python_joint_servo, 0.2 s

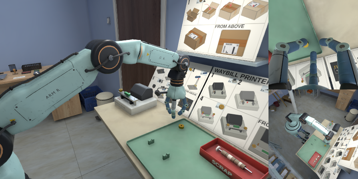R joints 9 48 50 1 73 -35, 626 -104 74, -3 0 -100, 90 44 -2, 34, tips 0 -25 147, 22 13 147, -21 13 146. Torso joints 191. Base. Camera 32 -499 488, 60 70 -37, 75 -67 -5
arm.servo_j([0.160, 0.838, 0.875, 0.026, 1.272, -0.619])
arm.gripper.move(0.034)
arm.move_thumb(0.000, -0.025, 0.147)
arm.move_index(0.022, 0.013, 0.147)
arm.move_middle(-0.021, 0.013, 0.146)
torso.move(0.191)
base.move(0.000, 0.000, 0.000)

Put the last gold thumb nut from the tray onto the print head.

arm.servo_j([0.203, 0.865, 0.860, 0.032, 1.242, -0.768])
arm.move_index(0.021, 0.013, 0.147)
